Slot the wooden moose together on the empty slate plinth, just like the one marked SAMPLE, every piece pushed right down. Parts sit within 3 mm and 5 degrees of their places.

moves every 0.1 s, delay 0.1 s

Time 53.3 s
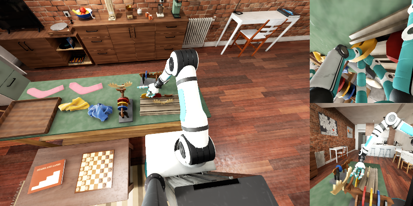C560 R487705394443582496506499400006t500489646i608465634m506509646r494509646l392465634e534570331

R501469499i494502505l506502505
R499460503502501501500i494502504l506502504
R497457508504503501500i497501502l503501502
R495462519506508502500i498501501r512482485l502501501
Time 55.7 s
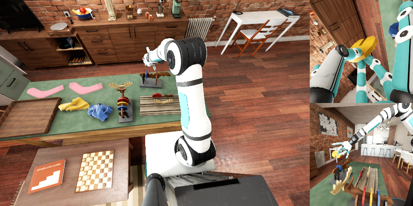C560 R490650447483565574407514466005t500489646i596469643m506509646r494509646l405469643e529551314

R502508490493516505500
R500510489493516505500
R499513487492515504500
R498518486491514504500
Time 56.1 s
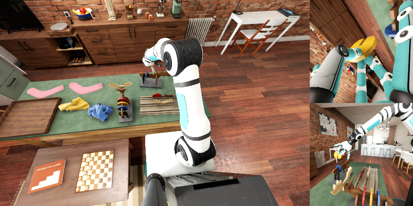C560 R491652445496572570401504489005t500489646i596469643m506509646r494509646l405469643e526552314

R498521486491513503500
R500523486492509501500
R502523488494505500500
R503518492497503500500
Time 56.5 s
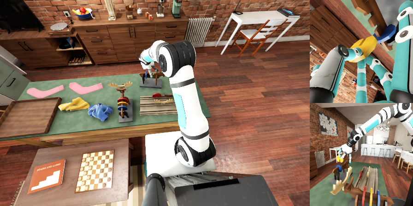C560 R490661440504580559400500507005t500489646i596469643m506509646r494509646l405469643e523556316

R503512496
R502505498500500500500
hold
hold
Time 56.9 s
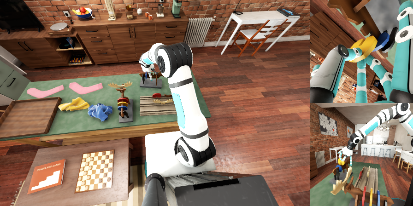C560 R491667438506582557400500509005t500489646i596469643m506509646r494509646l405469643e522558318

Rt500522485m488482485r511481485
hold
hold
R501501497502500499500
R501503497
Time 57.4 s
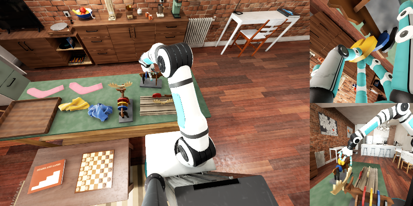C560 R491667438506582557400500509005t500489646i596469643m506509646r494508646l405469643e522558318

R501505498501500499500
R501507498
R501509497
R501512497
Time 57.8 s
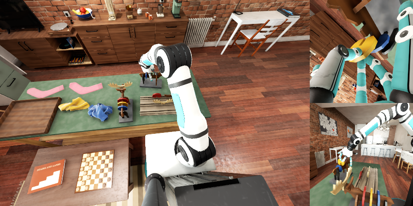C560 R491669438507581558400502509005t500489646i596469643m506509646r494508646l405469643e521559319

R502515498
R502519498
R502523497
R502522497
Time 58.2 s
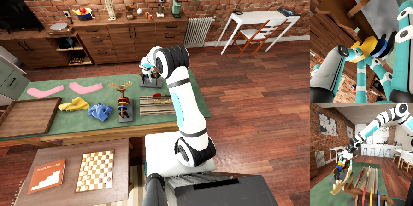C560 R491675438507581558400502509005t500489646i596469643m506509646r494508646l405469643e520562321

R502517497
R502510497
hold
hold
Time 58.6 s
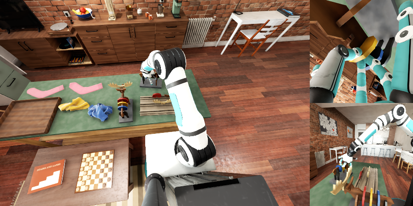C560 R491683438507581558400501509005t500489646i596469643m506509646r494508646l405469643e519565324

hold
R502502497t500512493m494490493r506490493
R502503497t500499500m500499500r500499500
Rm500501500r500501500
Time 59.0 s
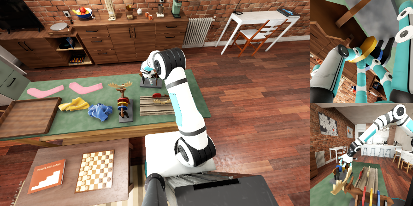C559 R491683438506581558400501509006t500488646i596469643m506509646r494509646l405469643e519565324

Rm500501500r500501500
Rt500500499m501501499r500501499
R502500497r500500499
R501494495t500495499i501500499m503503499r497504499l499500499
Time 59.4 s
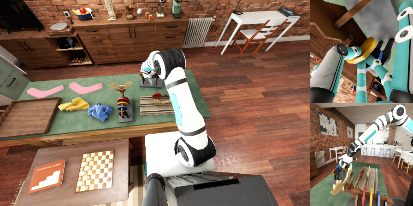C560 R491683438507581558400501509010t500486646i596469643m507511646r493510647l405469643e519566324

R501488493t500490500i509497494m505507500r493509499l491497494
R501479489t500489501i513496491m505508501r493510500l490497493
R500472485501501500500t500494501i513496490m504506501r495506501l490497492
R502473480500507500500t500499501i509497492
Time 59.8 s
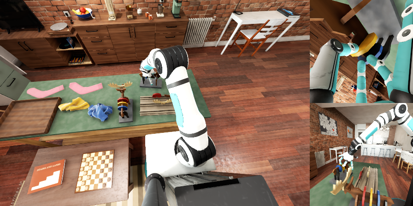C560 R491676436507581558400501509028t500476646i605466636m512517646r487518646l396466637e520562321

R504478476499514500500i506498494l495498495
R505487476499517500500i507498494l495498496
R506495477499518500500i505498495
R507500478499519500500i502499498l495498496
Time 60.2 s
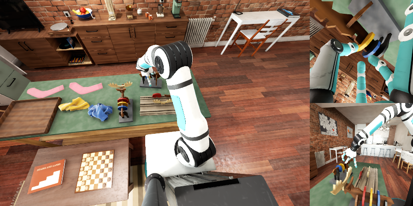C559 R492668427517582555404501529031t500477647i609465633m513519646r486519646l395466636e519554314

R507502479499519501500i504499497l496499497
R507503479499519501500l496499496
R508505479498519500500i504499497l496499496
R507507480498518500500
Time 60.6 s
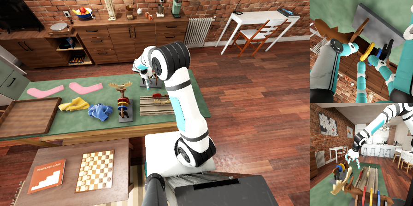C559 R495669418531583547416501555031t500477647i612464630m513519646r486519646l390464632e517554312

R507508481499518501500
R508508481499519501500
R507509481499519501500
R507510482500518501500
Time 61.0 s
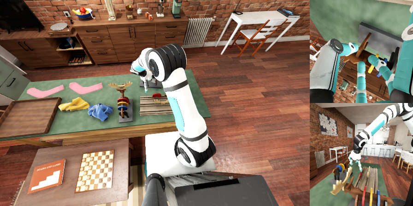C559 R498673410541584535435501576031t500477647i612464630m513519646r486519646l388464629e515556313

R507511483500518501500
R507512484499518501500
R507513485499518501500
R507514485499519501500
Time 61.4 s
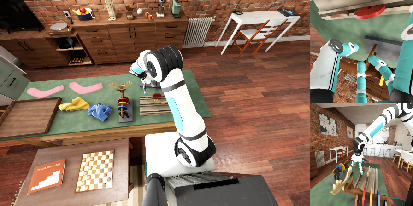C559 R501678402548585522457501590031t500477647i612464630m513519646r486519646l388464629e513558315

R506515486500518502500
R506517487500517502500
R506517489500516501500
R504520492500513501500
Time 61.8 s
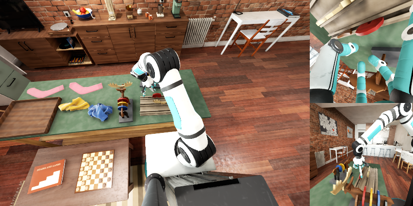C559 R503685397550586508483500599031t500477647i612464630m513519646r486519646l388464629e512563318

R504521493500509501500
R503517495
R502511498500501500500
R501506499
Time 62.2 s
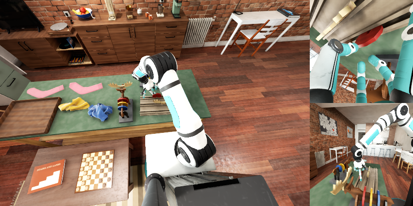C560 R504693394550587503494500600031t500477647i612464630m513519646r486519646l388464629e511568321

hold
hold
hold
R502508498t500504500m499498500r502498500
R502516498t500505500m498497500r503496500
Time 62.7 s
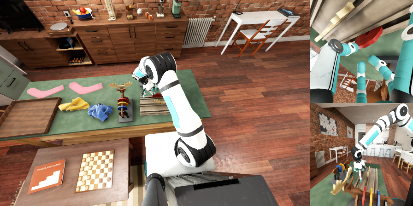C559 R504694395550586503494500600031t500477647i612464630m513519646r486519646l388464629e511569322

R502520498t500505500
R502520498t500505500m498497500r503496500
R502517498t500505500m498497500r503496500
R501512499t500505500m498497500r503496500
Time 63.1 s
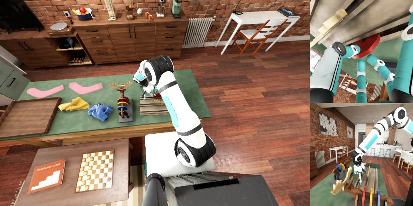C560 R504703394550586502494501600020t500483647i612464630m511516646r489515647l388464629e509573325

R501507499t500506500m497496500r503496500
R501503498t500506500r503496500
Rt500506500m497496500r503496500
Rt500502499m500499500r501498499
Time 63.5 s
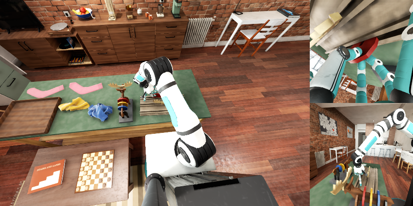C560 R504705394550586502494500600011t500489648i612464630m509512647r492512648l388464629e509576326

Rt500510493i499500500m495493495r506491494l502501502
R501500499t500519486i497501503m490486489r510484488l505502504
R501495499t500525481i494502505m487482485r514480484l506502505
R501488498i494502505m489482486l506502505
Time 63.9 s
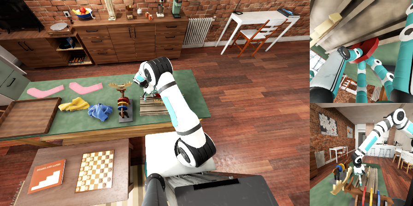C560 R504705394550586502494500600008t500490646i609465633m507511646r493511647l389464631e509576326

R501478498t500523483i494502505m490483487r512481485l506502505
R501470500500498500500i494502505l506502505
R500465505500493500500l506502504
R500466509500487500500l506502504
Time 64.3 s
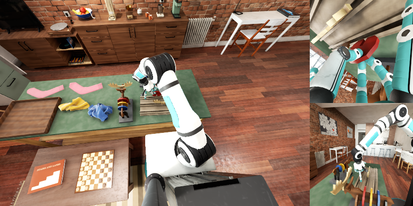C560 R504695395550587504492500600007t500491646i602467639m507511645r494511646l397467637e510570323

R500471512500483500500r511480485l507502504
R500476512500482500500l507502504
R500479512500482500500m490482487l507502504
R500481513501482500500l507502503
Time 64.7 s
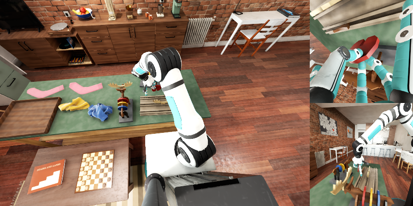C559 R503682401547587516467501594007t500491646i600468640m507511645r494511646l405469642e513562318

R500482514501482500500
R500481515500482500500
R500482515500481500500
R500483516501481500500
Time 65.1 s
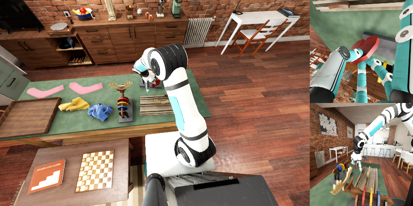C559 R503674408541587528442501582007t500491646i600468640m507511645r494511646l411471645e516556314

R500483516501482500500
R500484516500482500500
R500485517500482500500
R500485518500482500500
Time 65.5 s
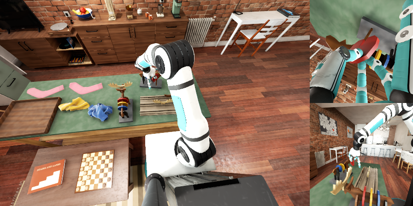C559 R502668415533587538424500565007t500491646i600468640m507511645r494511646l411471645e520553312

R500486518501482500500m491482488r510479485l500500501
R500487519501482500500
R500488520500482500500
R500490521500482501500
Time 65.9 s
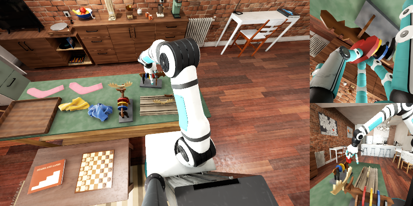C559 R501662426520587546408501539007t500491646i600468640m507511645r493510646l411471645e523551312

R500494521500482501500
R500498520501484500500
R500508517501488500500
R500517511500492500500
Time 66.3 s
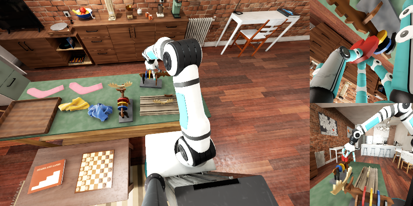C559 R500660435508587549401501515007t500491646i600468640m507511645r493510646l411471645e526553315

R500516505500496500500
R501510500
R502504498m492482487r510479484
hold
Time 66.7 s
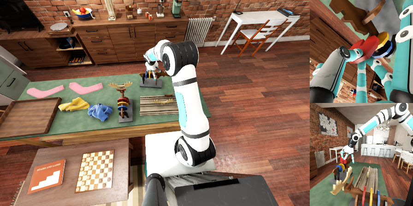C560 R499666438505587549400501510007t500491646i600468640m507511645r493510646l411471645e526556318

hold
R501500498
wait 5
R502501498502499499500m493482488r509479485
R503503498504499499500
